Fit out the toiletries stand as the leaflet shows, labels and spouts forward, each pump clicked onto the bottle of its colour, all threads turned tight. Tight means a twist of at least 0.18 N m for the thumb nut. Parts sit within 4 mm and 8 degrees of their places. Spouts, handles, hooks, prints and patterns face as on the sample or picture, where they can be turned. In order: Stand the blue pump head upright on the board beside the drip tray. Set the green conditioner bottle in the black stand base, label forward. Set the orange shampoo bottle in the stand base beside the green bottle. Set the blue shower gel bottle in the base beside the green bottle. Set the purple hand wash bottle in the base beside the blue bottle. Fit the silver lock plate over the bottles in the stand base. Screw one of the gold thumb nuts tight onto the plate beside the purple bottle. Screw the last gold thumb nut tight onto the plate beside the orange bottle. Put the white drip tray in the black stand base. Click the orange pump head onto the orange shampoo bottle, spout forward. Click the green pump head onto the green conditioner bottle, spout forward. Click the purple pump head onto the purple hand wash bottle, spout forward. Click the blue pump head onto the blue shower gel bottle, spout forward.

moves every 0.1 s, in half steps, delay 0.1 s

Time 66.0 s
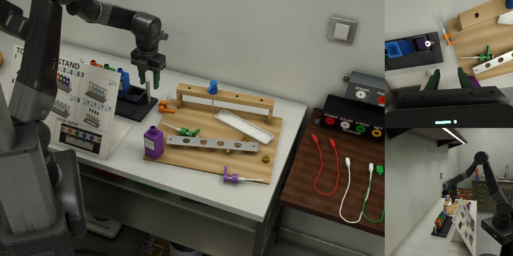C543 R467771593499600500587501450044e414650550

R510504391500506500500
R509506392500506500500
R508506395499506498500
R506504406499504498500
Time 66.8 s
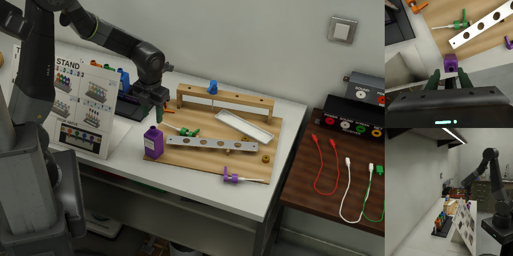C543 R471773557500600500584500445044e414644533

R498500489500502500500
hold
hold
hold
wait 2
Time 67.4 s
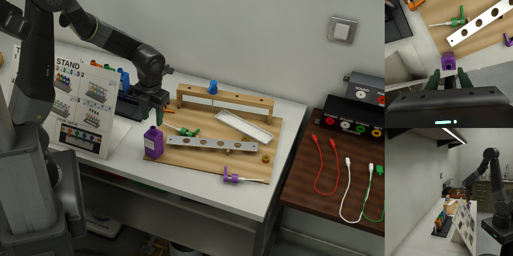C543 R471773555500600500583500444044e414644533

hold
hold
R498500501
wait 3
R498508501500500500497
R498520501498500501496
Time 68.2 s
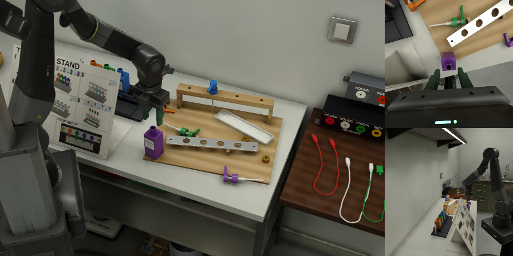C543 R471774556500600500583500444044e415644533

R496536501
R496544501
R497538499
R499526498501500497497
